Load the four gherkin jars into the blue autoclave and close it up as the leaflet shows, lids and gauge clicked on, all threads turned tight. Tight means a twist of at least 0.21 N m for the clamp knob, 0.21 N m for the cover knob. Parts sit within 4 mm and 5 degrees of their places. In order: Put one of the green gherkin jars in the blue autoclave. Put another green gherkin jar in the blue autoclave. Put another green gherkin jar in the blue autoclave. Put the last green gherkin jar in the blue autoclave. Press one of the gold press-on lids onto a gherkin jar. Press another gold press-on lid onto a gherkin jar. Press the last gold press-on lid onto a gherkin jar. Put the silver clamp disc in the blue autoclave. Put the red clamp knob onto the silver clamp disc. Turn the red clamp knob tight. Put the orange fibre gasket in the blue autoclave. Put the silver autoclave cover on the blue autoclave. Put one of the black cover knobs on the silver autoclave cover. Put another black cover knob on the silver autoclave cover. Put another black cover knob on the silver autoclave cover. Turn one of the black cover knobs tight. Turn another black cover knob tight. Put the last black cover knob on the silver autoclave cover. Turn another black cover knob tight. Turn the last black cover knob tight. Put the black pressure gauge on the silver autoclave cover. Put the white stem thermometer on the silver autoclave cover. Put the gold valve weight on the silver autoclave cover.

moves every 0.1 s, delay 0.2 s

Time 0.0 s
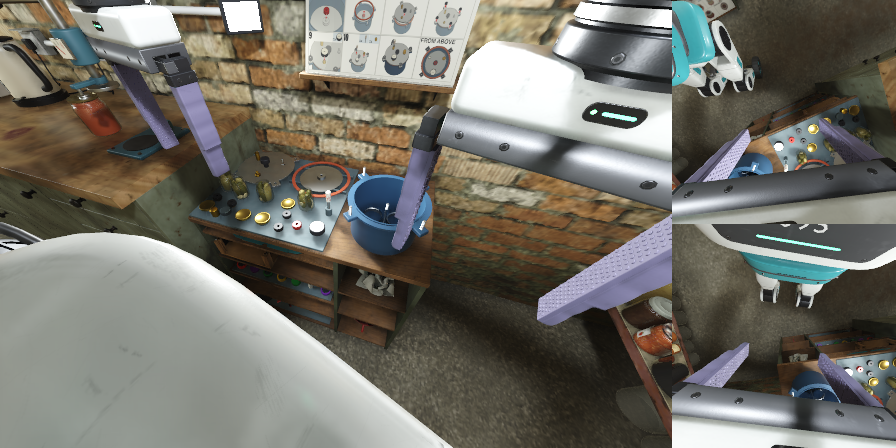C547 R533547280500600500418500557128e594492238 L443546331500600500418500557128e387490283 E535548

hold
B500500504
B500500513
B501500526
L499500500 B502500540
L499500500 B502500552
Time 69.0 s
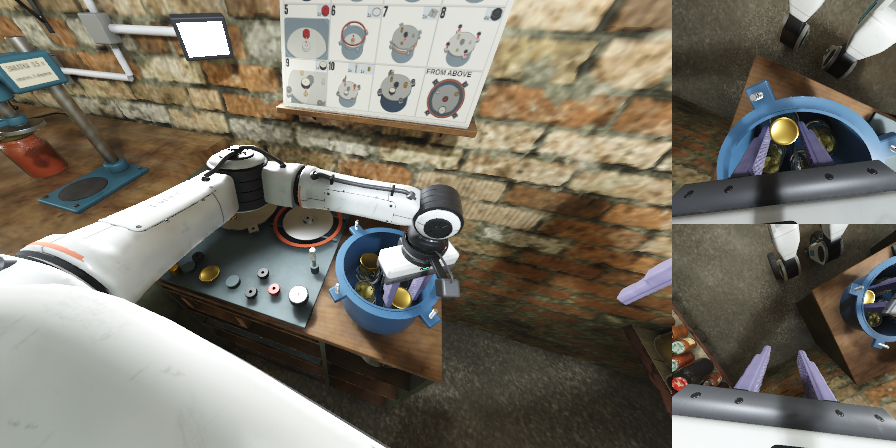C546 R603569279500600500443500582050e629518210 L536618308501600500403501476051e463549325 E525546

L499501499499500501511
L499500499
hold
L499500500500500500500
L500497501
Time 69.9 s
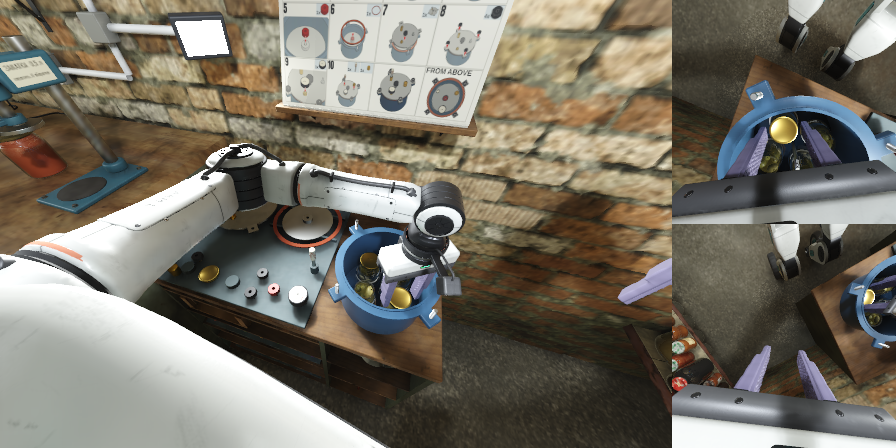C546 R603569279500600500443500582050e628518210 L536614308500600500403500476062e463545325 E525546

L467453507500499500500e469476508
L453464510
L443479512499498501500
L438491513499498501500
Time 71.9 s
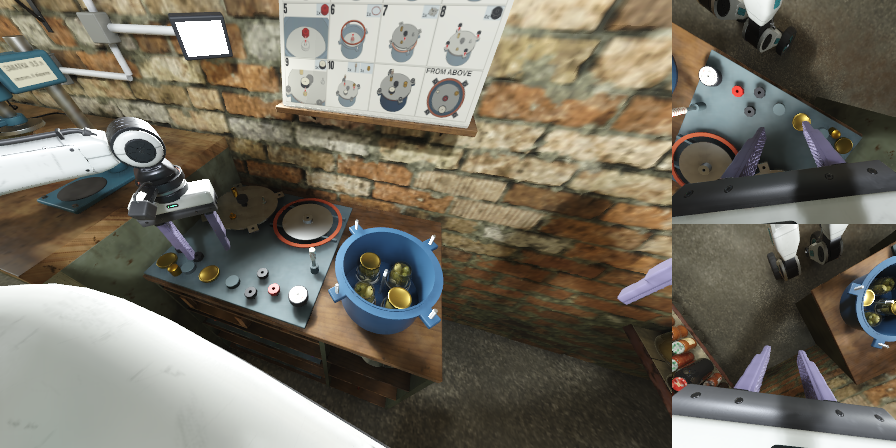C546 R603569279500600500443500582050e628518210 L420609332500600500407500464068e370530276 E525546

L491536501
L497523501
L500512501
L501506500500500500500
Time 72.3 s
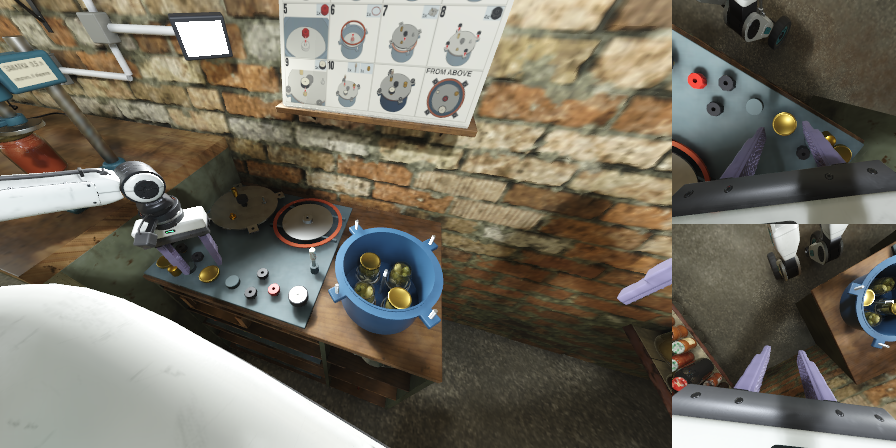C546 R603570279500600500443500582050e628518210 L412626333500600500407500464068e371531278 E525546

hold
L500501500
hold
hold
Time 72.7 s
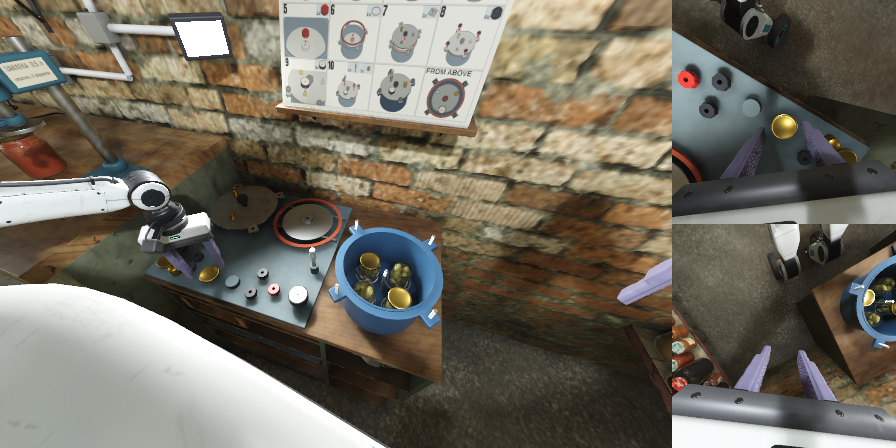C546 R603570279500600500443500582050e628518210 L412629333500600500407500464068e371531278 E525546

L500507500
L500514500
L500513500
L500507500
hold
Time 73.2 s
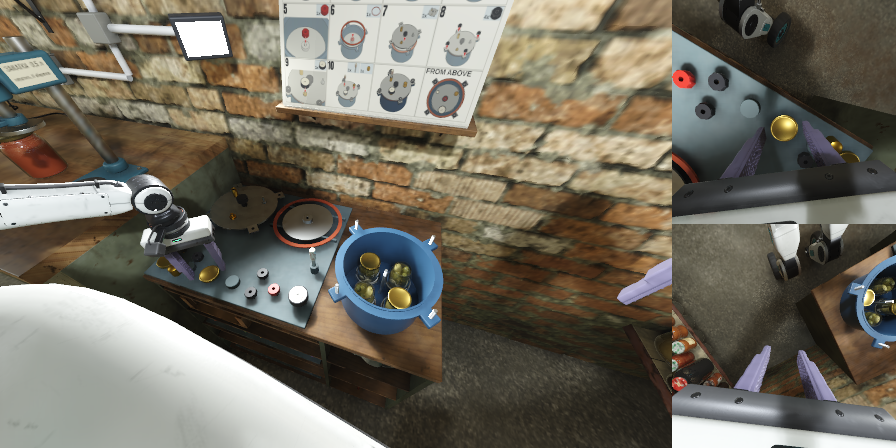C546 R603570279500600500443500582050e628518210 L412632333500600500407500463068e371532280 E525546

hold
hold
hold
hold
L500500500500500500470
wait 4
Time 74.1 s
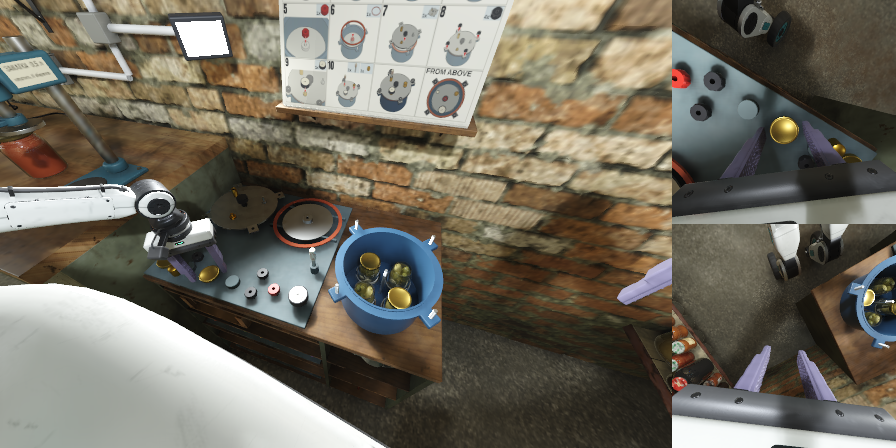C546 R603570279500600500443500582050e628518210 L412633333500600500407500464068e371532280 E525546

hold
L500494500
L500483500
L507470499500502500500
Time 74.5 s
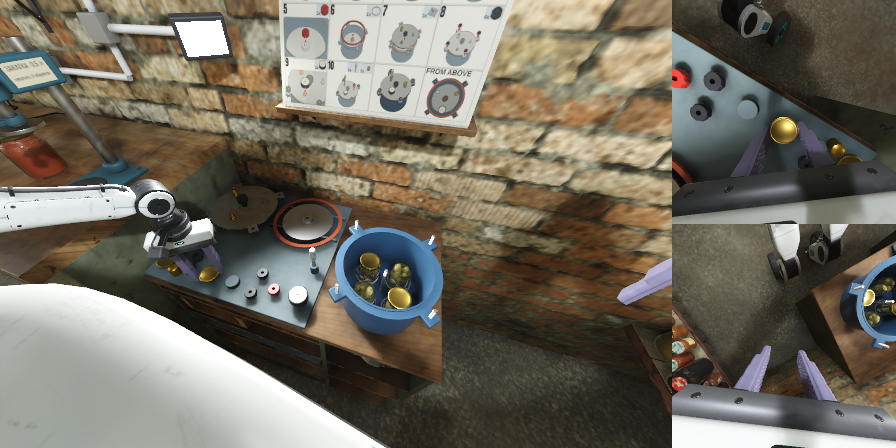C546 R603570279500600500443500582050e628518210 L412633333500600500407500464051e371532280 E525546

L519458497500506500500
L533456494500510500500
L548464491500515500500
L557470489499518500500
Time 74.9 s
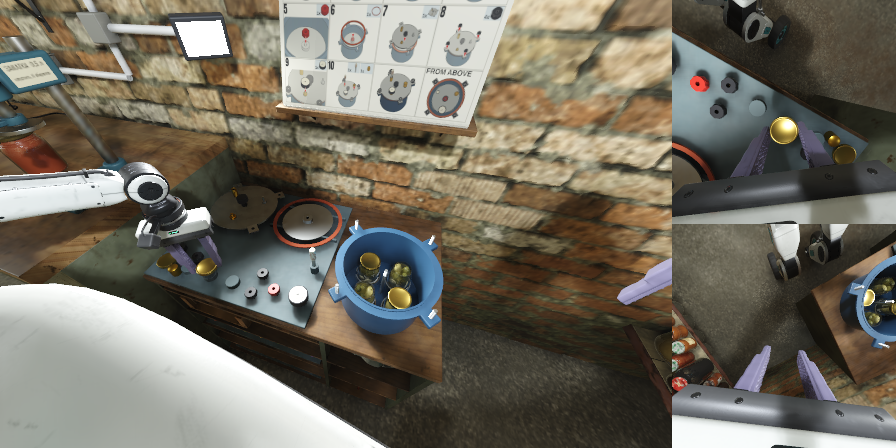C546 R603570279500600500443500582050e628518210 L418619332500600501405500469051e371531278 E525546

L560473489499519500500
L560475488500520499500
L561477488500520499500e530506546
L561479488499520500500e539505549
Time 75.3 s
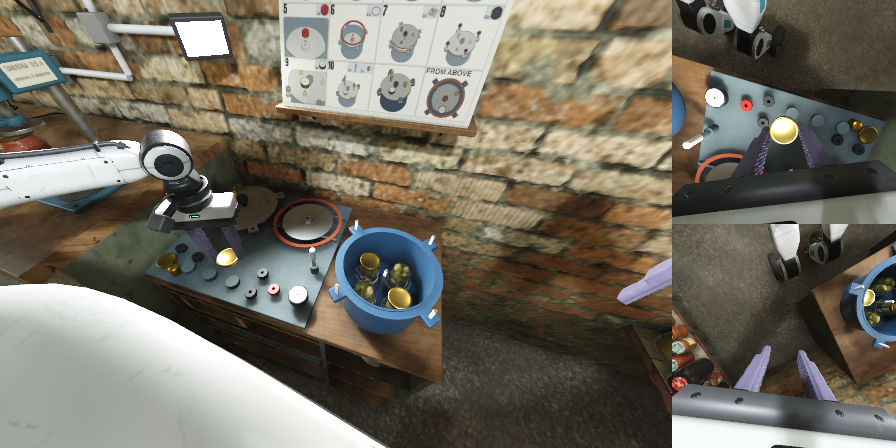C546 R603570279500600500443500582050e628518210 L442605328500600501400500496051e378535293 E525546

L562481489499520500500e547505549
L563484488500520499500e553502545
L564486488500520499500
L564490488500521499500
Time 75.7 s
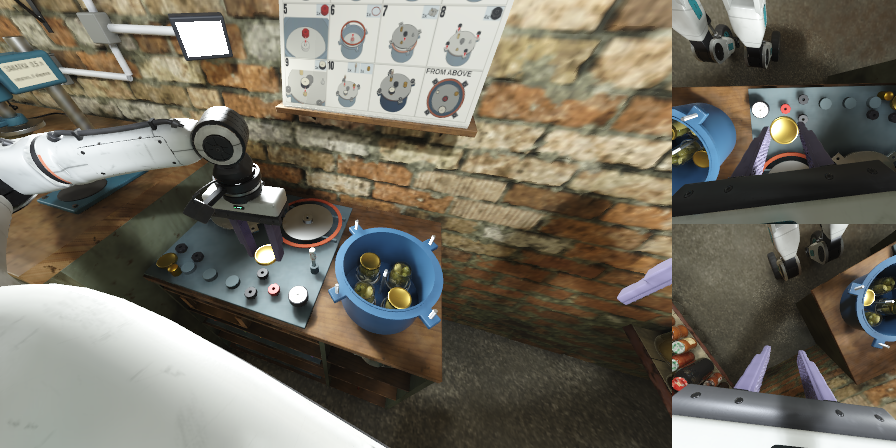C546 R603570279500600500443500582050e628518210 L465597323499600500402499522051e392537309 E525546

L565493487500521499500
L564501488500520499500
L561514489500520499500
L550529491500517499500
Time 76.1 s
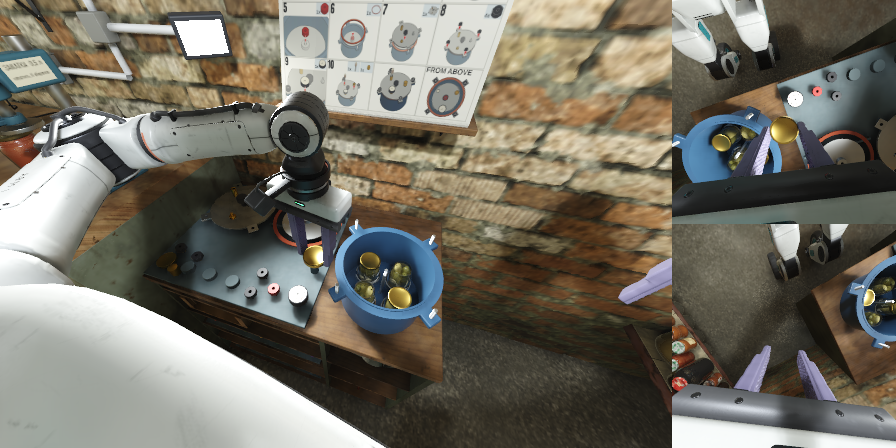C546 R603569279500600500443500582050e628518210 L496592318500600500416499554051e427536327 E525546

L534542494500511499500
L519543497501506498500e515519498
L508533499e503513498
L501520500500500499500
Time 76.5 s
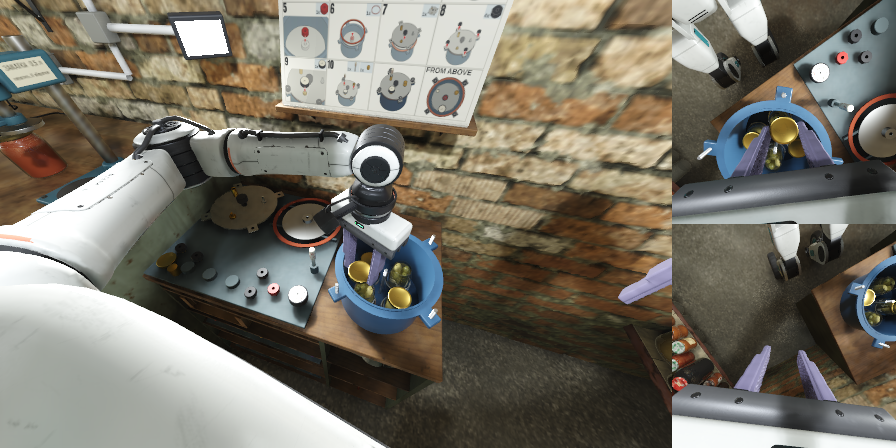C546 R603569279500600500443500582050e628518210 L515605314499600500430500571051e442544328 E525546

L499511500
L499505500500500500500
L500502500
hold
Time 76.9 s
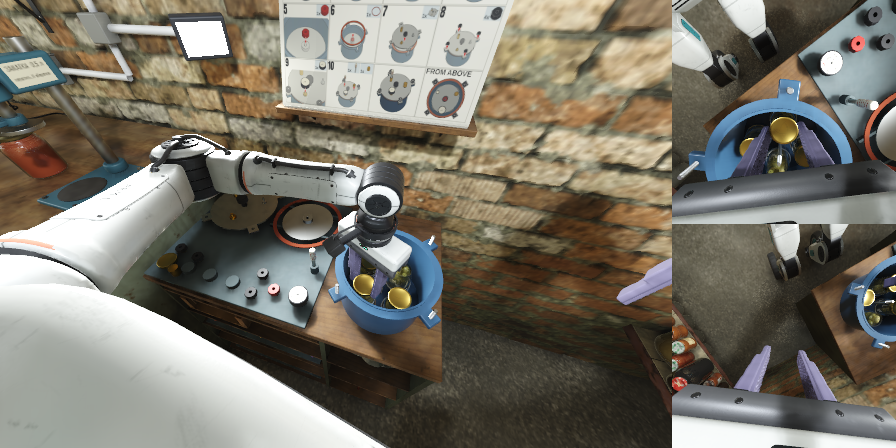C546 R603570279500600500443500582050e628518210 L516614314501600500430500572051e442547328 E525546

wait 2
L500501499
L501503498499501500500
L501506498
L500508499
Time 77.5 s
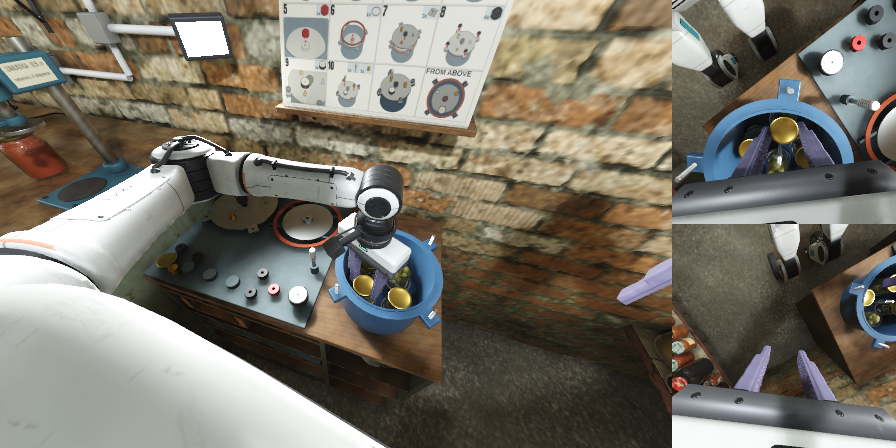C546 R603570279500600500443500582050e628518210 L517614314501600500430500572051e442547327 E525546

L500509500
L500510500
L500510500
L500513500
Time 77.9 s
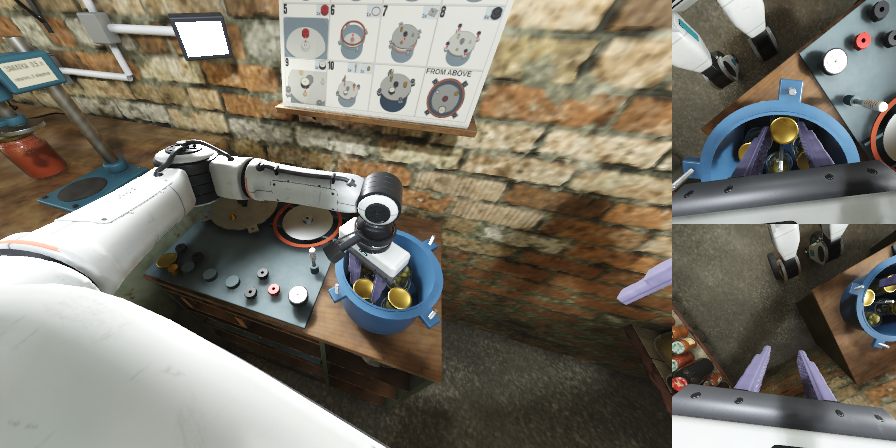C546 R603570279500600500443500582050e628518210 L517617313500600500431501572051e443549327 E525546

L499513500
hold
L498510500500499501500
hold
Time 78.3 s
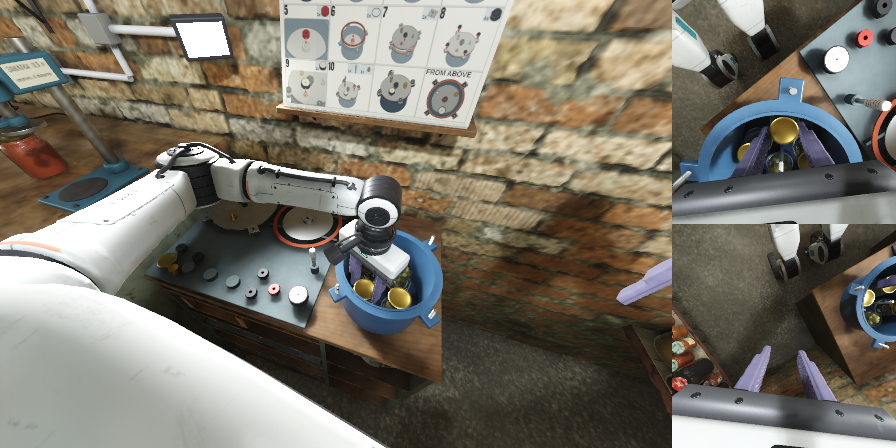C546 R603570279500600500443500582050e628518210 L517618314501600500431501573051e443549327 E525546

hold
L498505500
L498501500499499501511
L498500500
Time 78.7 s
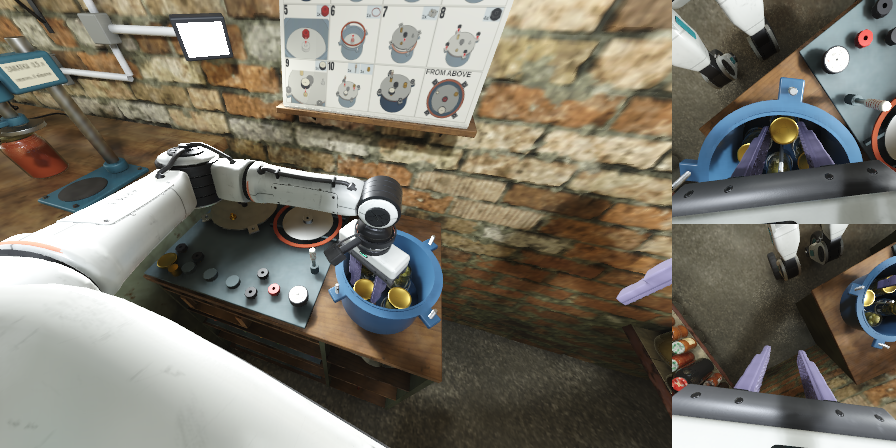C546 R603570279500600500443500582050e628518210 L517618314501600500431500572050e443549327 E525546

L499499500
hold
hold
hold
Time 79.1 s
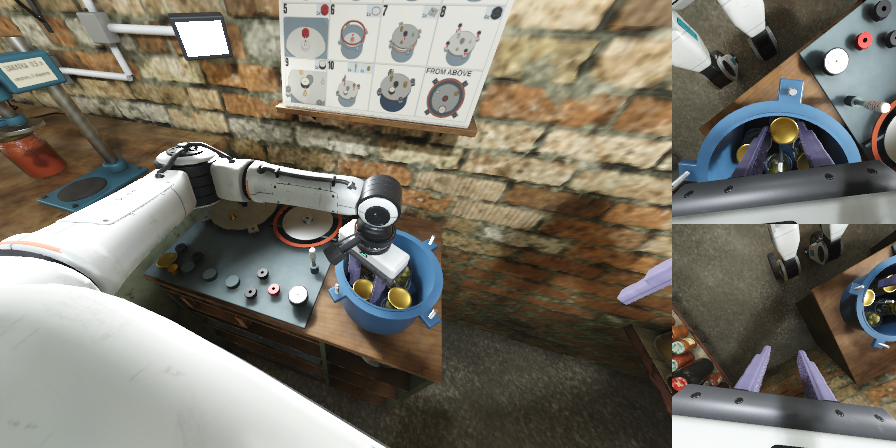C546 R603569279500600500443500582050e628518210 L517618313500600500430500572059e443549327 E525546

L500498500
L500486500
L500471500
L496456501500501500500
L489448503500502500506e492473503
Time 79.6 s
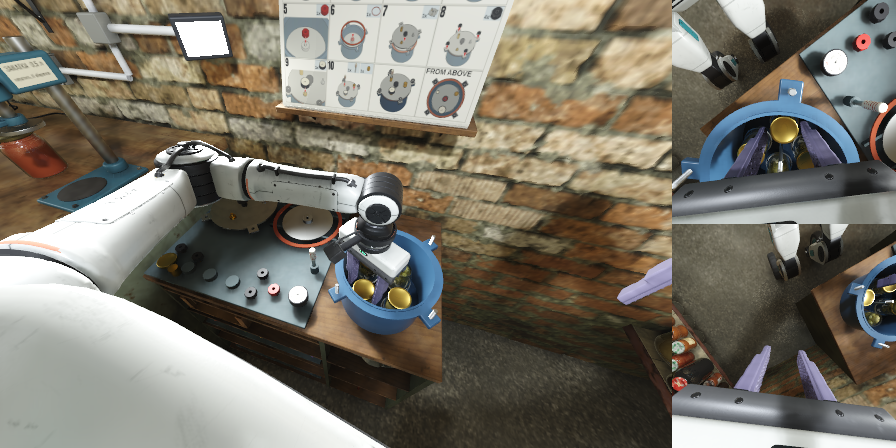C546 R603570279500600500443500582050e628518210 L517613313500600500430500572061e443546328 E525546

L473453506500503501500e476475501
L457466509499504501500e460483497
L445486512498506501500e446493492
Re500503500 L440503513498507502500e441501486
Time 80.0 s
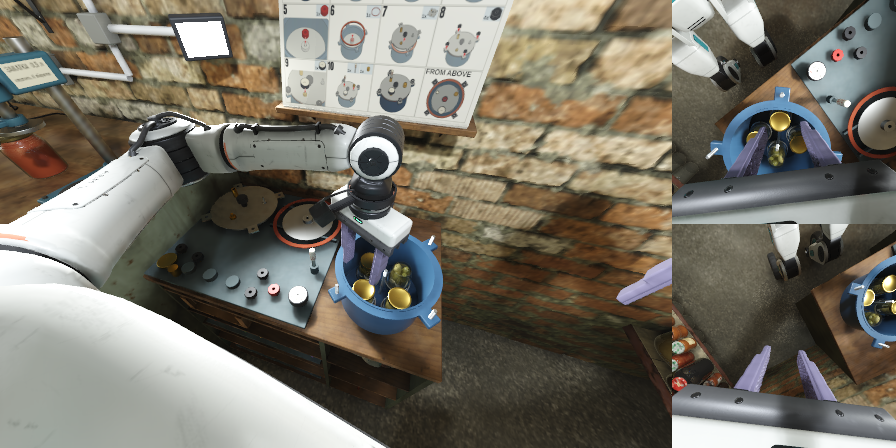C546 R603570279500600500443500582050e628518210 L508594315500600500433500574061e432537328 E525546

L439510513499506502500e440504479
L438512513499506502500e443500474
L438515513499507502500
L439513514499507502500
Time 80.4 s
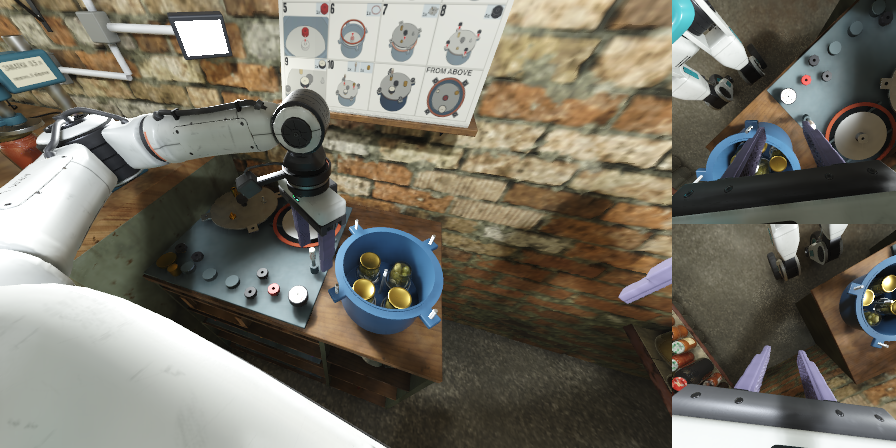C546 R603570279500600500443500582050e628519210 L483595321499600498440501580067e406537319 E525546

L439513514500506502500
L439514513500506502500
L439513514499507502500
L439513514499507502500
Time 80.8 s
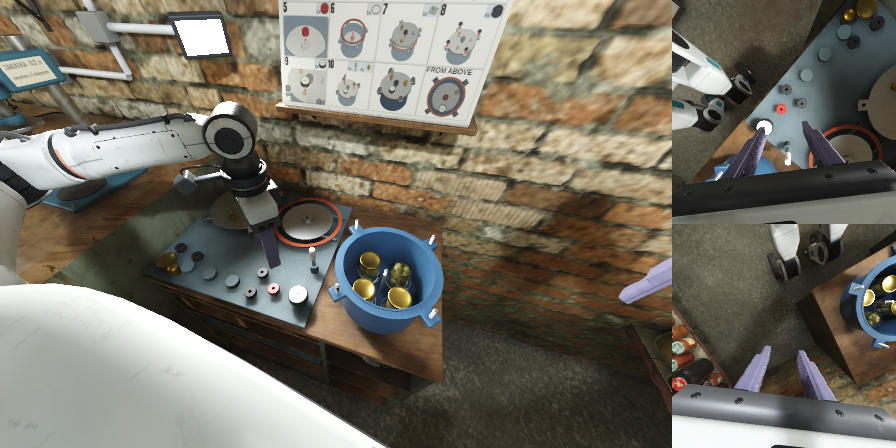C546 R603569279500600500443500582050e628518210 L459599326497600497447501585067e389536307 E525546

L439513513500507502500
L439513513500507502500
L439513514500506502500
L439513514500506503500
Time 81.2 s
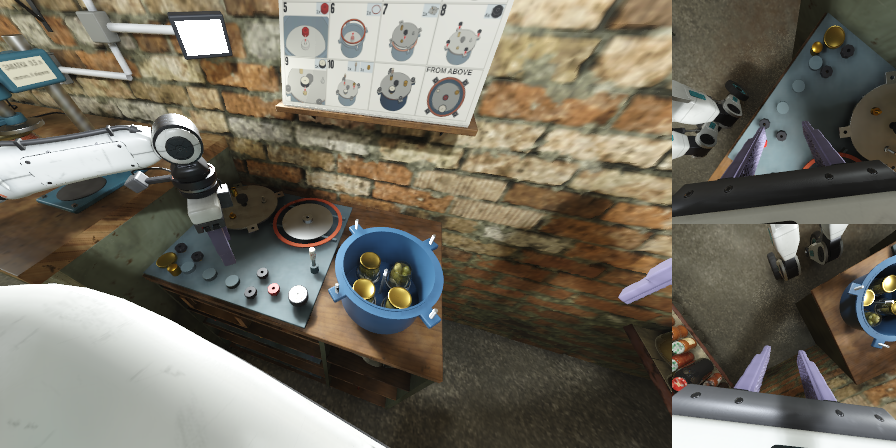C546 R603569279500600500443500582050e628518210 L429605332494600496458501591067e374533286 E525546

L439513514500507503500
L439513514500507502500
L439513513500507502500
L441515513500507502500
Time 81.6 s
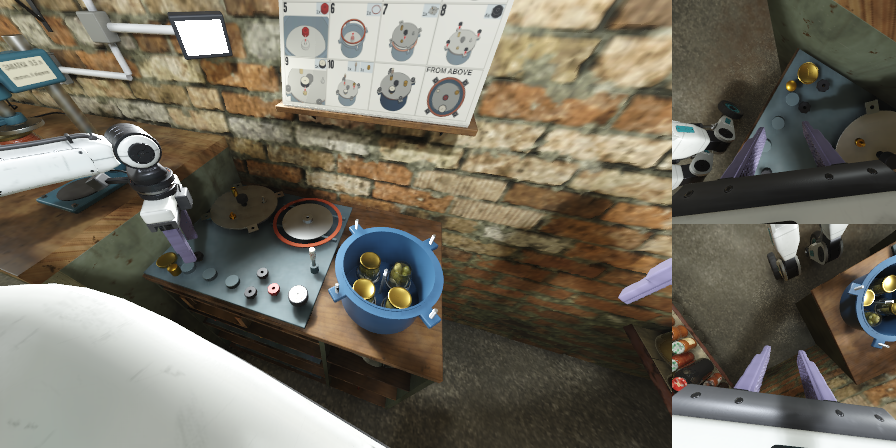C546 R603569279500600500443500582050e628518210 L406610338491600496465501594067e371530279 E525546

L451523511500505502500
L465531508501504501500
L481528505501503501500
L493520502
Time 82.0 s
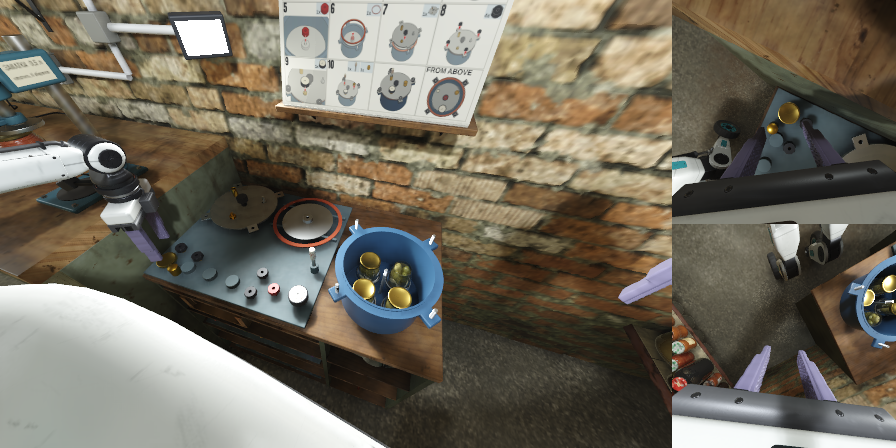C546 R603569279500600500443500582050e628518210 L379620343489599496474501597067e370529277 E525546

L500512501
L501506501
hold
L500501500
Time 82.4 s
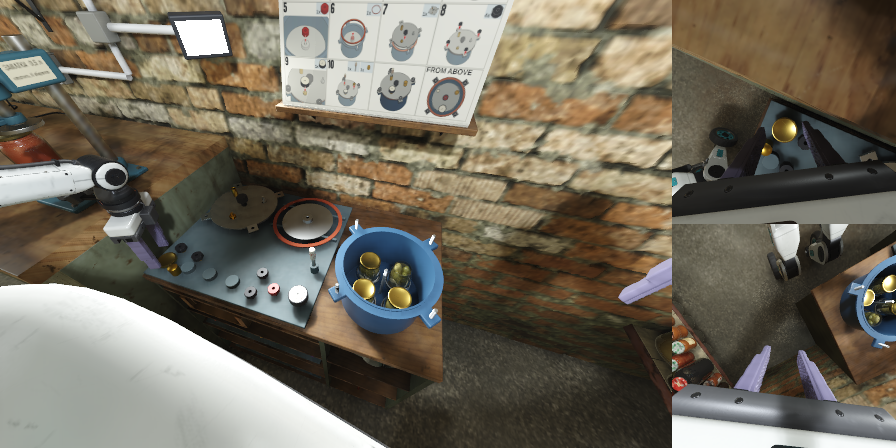C546 R603569279500600500443500582050e628518210 L376627344488599497476500597067e371530279 E525546

hold
hold
L500507499
L501514499
L501513499
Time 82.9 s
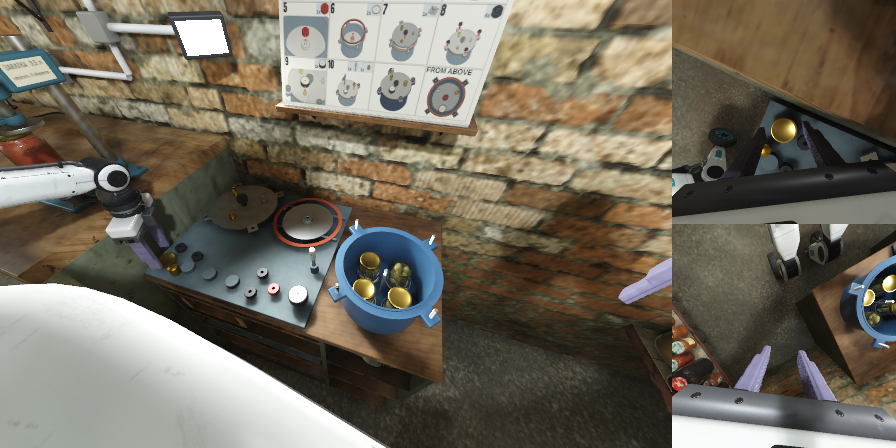C546 R603569279500600500443500582050e628518210 L376629344488599497476500597067e371530279 E525546

L500507500
hold
L500501500
hold
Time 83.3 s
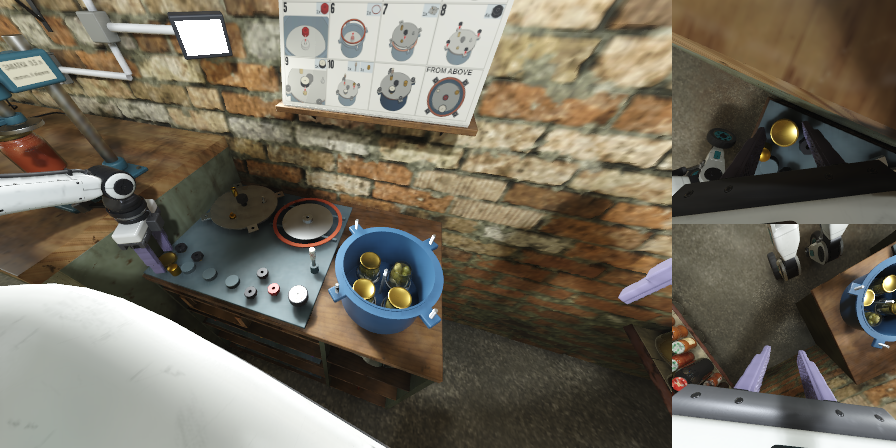C546 R603569279500600500443500582050e628518210 L376633344488599497476500597067e372531280 E525546

hold
hold
L500500500500499500471
hold
L500500500500500500500
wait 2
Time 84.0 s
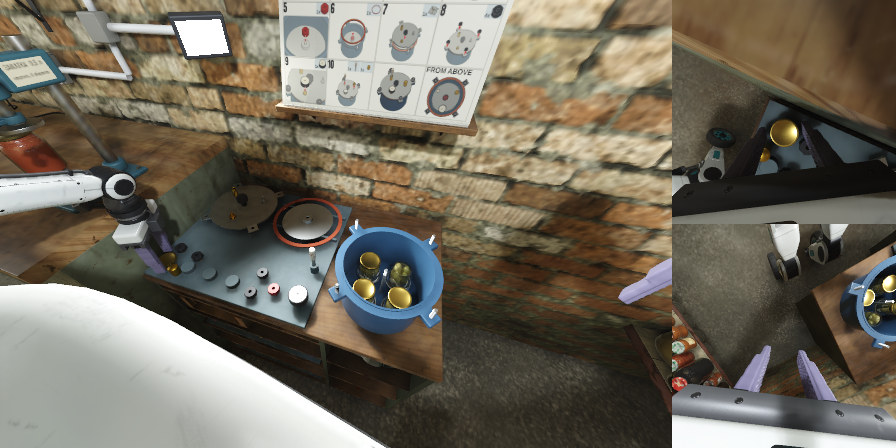C546 R603569279500600500443500582050e628518210 L376633344488599497475500597055e372531280 E525546

hold
L500493500
L500482500
L505468500e495497489
L512454499e495498487
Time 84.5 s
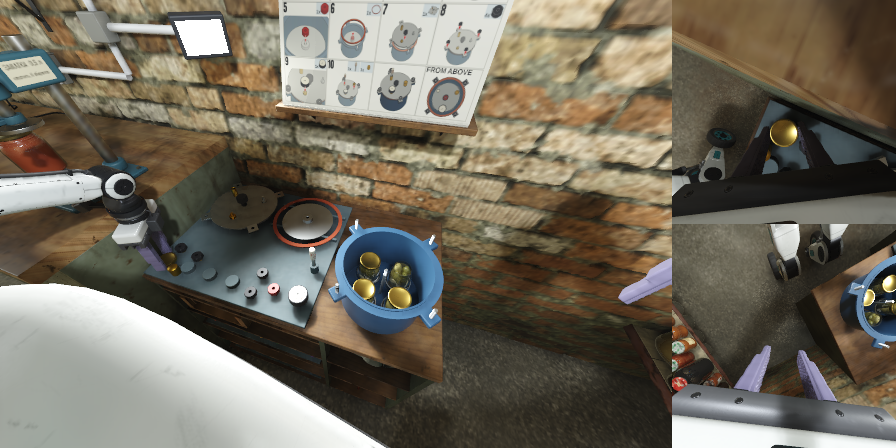C546 R603569279500600500443500582050e628518210 L376631344488599497476500597050e371530279 E525546

L525450498
L541456496
L554468495
L563480494
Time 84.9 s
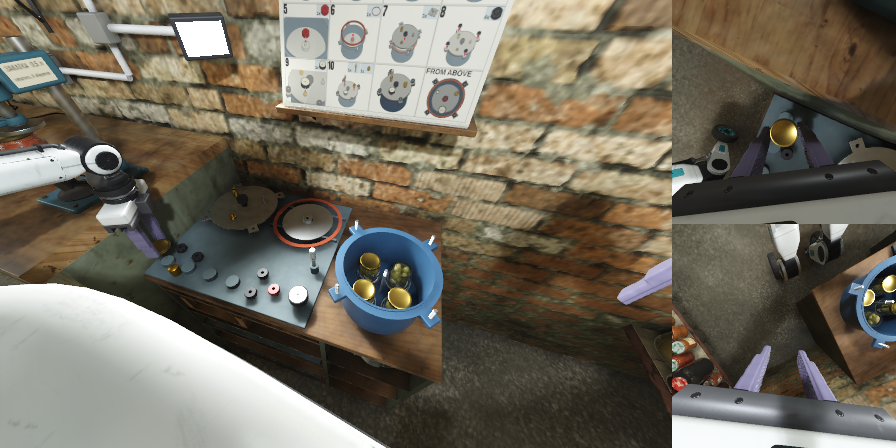C546 R603570279500600500443500582050e628518210 L384612343488599498476499597050e370530275 E525546

L566489493
L567493493
L567494493499500499500
L567494493
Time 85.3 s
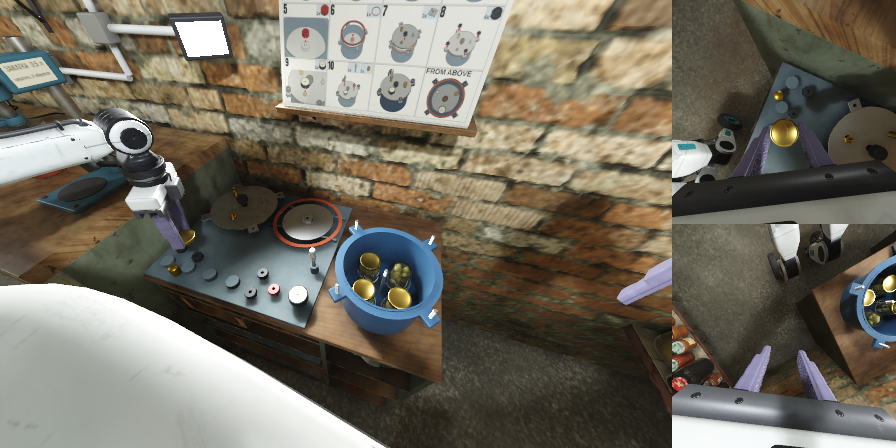C546 R603570279500600500443500582050e628518210 L411604341487599498476499597050e374532285 E525546

L567494494
L567493494e534508543
L567493493e539504542
L566493493
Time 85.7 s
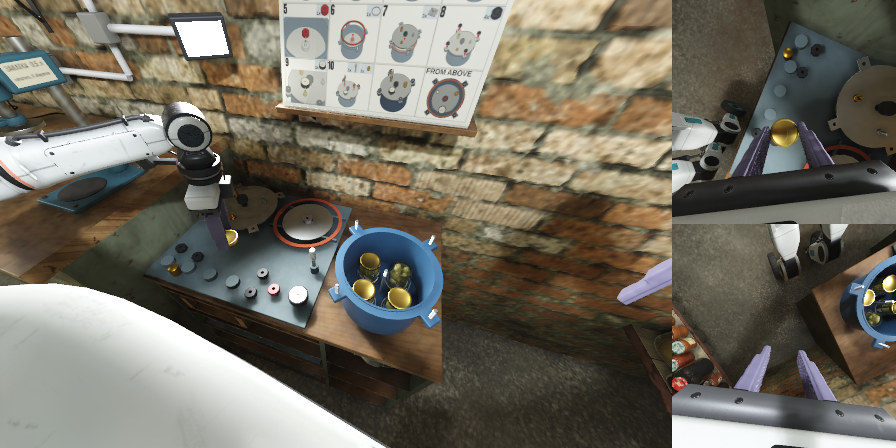C546 R603570279500600500443500582050e628518210 L440601338488599497476500597050e386537303 E525546

L566494493
L566493494
L566493494
L567493493e560494524
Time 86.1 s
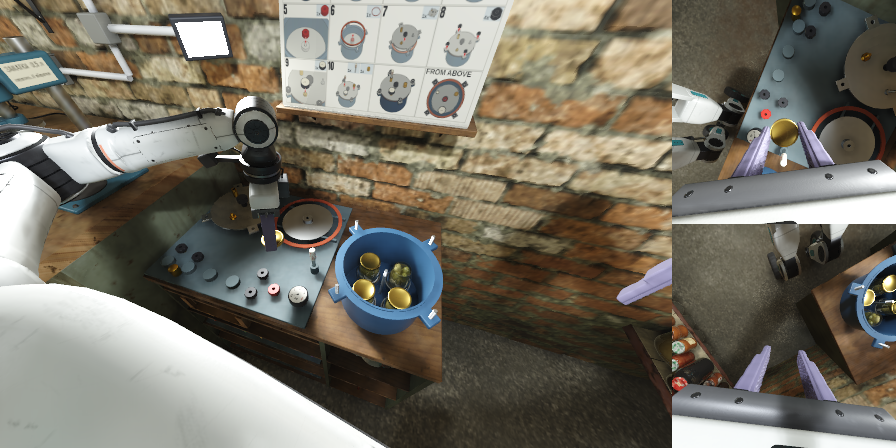C546 R603570279500600500443500582050e628518210 L469598335488599497476500597050e408539320 E525546

L567493493500500499500e559486518
L567493494e561487513
L566494493e563491507
L566494493
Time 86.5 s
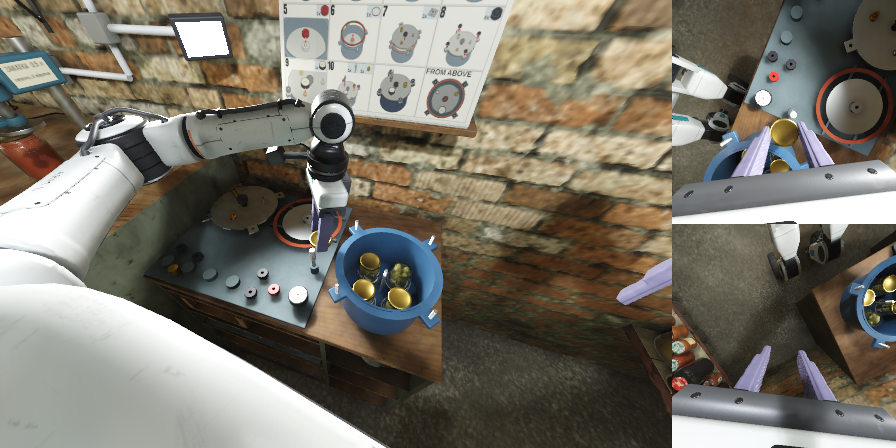C546 R603570279500600500443500582050e628519210 L498595332488599497475500597050e435536328 E525546

L566498494
L564511494
L553527495
L537542497
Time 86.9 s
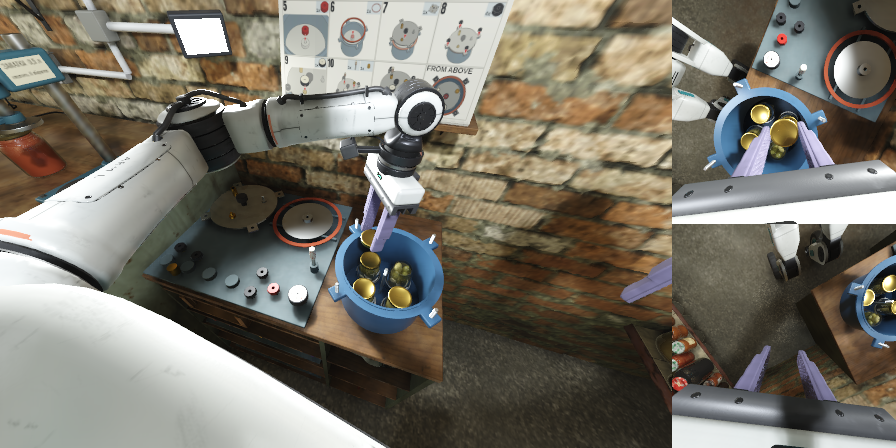C546 R603568279500600500443500582050e628518210 L523592330487599496475500597050e457533328 E525546

L520544499
L508534500
L502521501e502509498
L500511500e500501500
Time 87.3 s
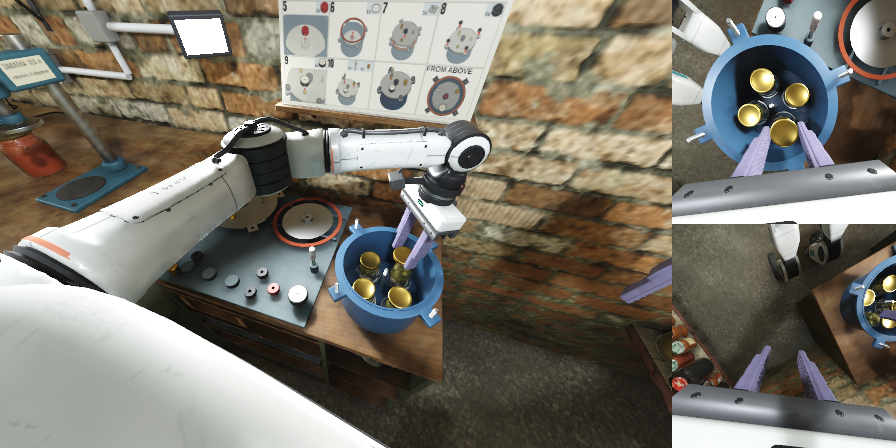C546 R603569279500600500443500582050e628518210 L540606328488599497475500597050e473540322 E525546

L500506500e500501500
hold
hold
hold
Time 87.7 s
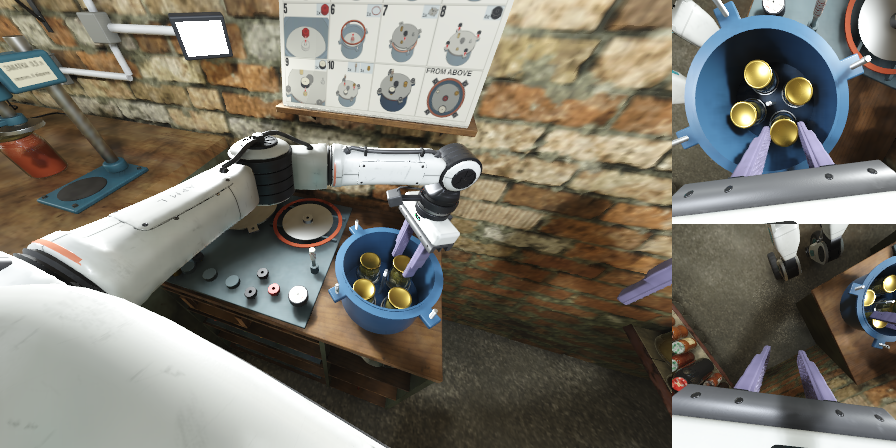C546 R603570279500600500443500582050e628518210 L541614328488599497475500597050e474543322 E525546

L499501498
L499503497
L499506498
L500508499
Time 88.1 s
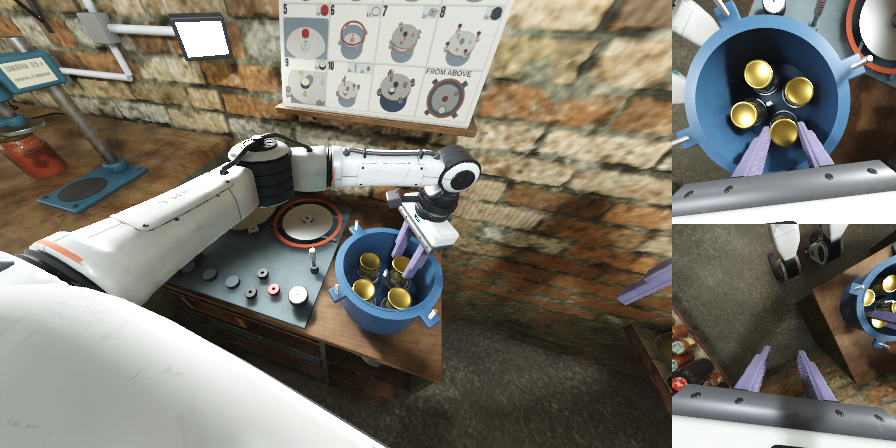C546 R603570279500600500443500582050e628518210 L540614327489599497475500597050e473544322 E525546

L500509500
L500510500
L500512500
L500513500
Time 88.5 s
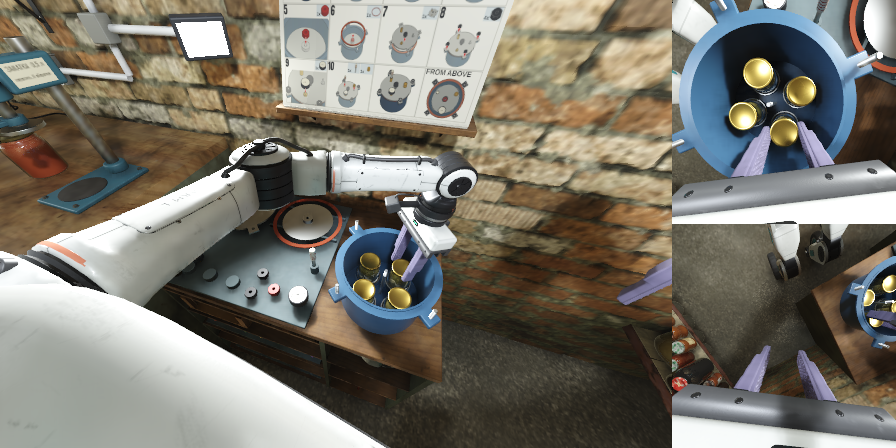C546 R603570279500600500443500582050e628518210 L541617327489599497476500597050e474545322 E525546

L499513500
hold
hold
hold
L499506500
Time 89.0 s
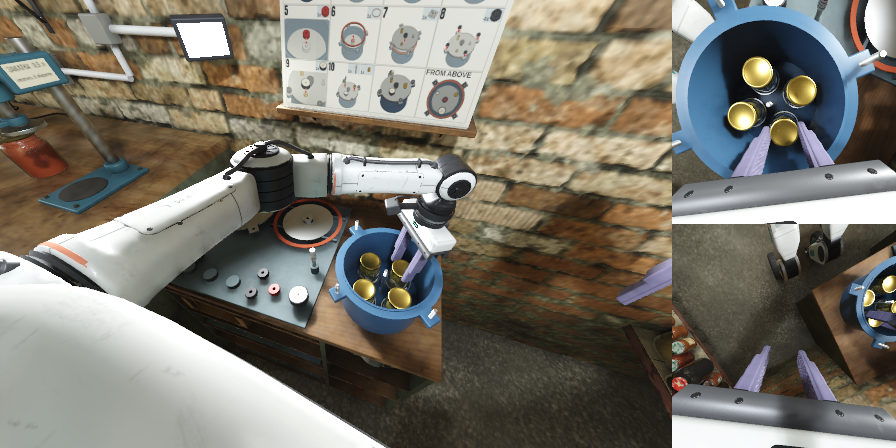C546 R603570279500600500443500582050e629518210 L541618328489599497475500597050e474546322 E525546

L499500500499500501512
hold
L500499499
hold
hold
